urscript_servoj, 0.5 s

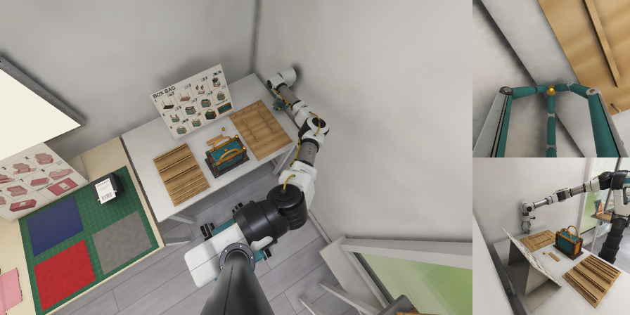R joints 52 56 -57 56 69 -78 -34, 560 -661 8, 0 -7 -100, 86 50 -4, 14, tips 0 -14 199, 12 7 199, -11 7 198. Torso joints 424. Base. Camera 32 -40 1117, 31 -18 -93, -50 -87 0
servoj([0.9151, 0.9854, -0.9933, 0.9759, 1.2015, -1.3684, -0.5980])
rq_move(234)
set_thumb([0.000, -0.014, 0.199])
set_index([0.012, 0.007, 0.199])
set_middle([-0.011, 0.007, 0.198])
set_torso([0.424])
set_base([0.000, 0.000, 0.0000])

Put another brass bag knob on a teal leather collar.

servoj([0.9057, 1.1324, -0.9876, 1.3364, 1.2418, -1.4610, -0.6176])
rq_move(255)
set_thumb([0.000, -0.006, 0.196])
set_index([0.001, 0.000, 0.195])
set_middle([-0.001, 0.000, 0.194])
set_base([0.000, 0.000, -0.0001])
